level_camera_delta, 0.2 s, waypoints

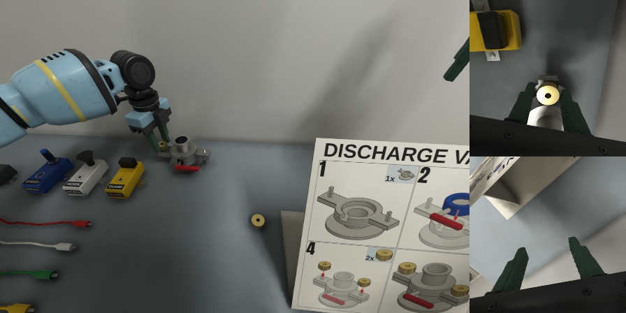R 388 104 295, 0 100 0, -87 0 49, 60. L -219 344 423, 2 100 1, 33 -1 94, 36. Base. Camera 419, 0 69 73, 100 0 0

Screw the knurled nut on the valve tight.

R500499500 L501499500499449500500
